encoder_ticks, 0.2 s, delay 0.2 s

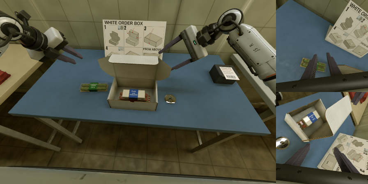R joints 67 34 -49 77 -90 78 -100, 608 -112 201, 22 63 -75, 67 46 59, 89. L joints 49 56 -30 104 -118 81 62, 589 331 212, 59 -15 -79, 38 -82 44, 34. Torso joints 345. Base. Head 3 52. Camera 145 4 527, 62 3 -78, 5 -100 0
2808,2440,1492,2923,1022,2931,914,89,2603,2690,1710,3232,705,2971,2749,34,345,0,0,2048,2080,2636

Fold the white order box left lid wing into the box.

2808,2440,1492,2924,1022,2931,915,89,2664,2645,1640,3198,637,3006,2703,34,345,0,0,2048,2080,2636
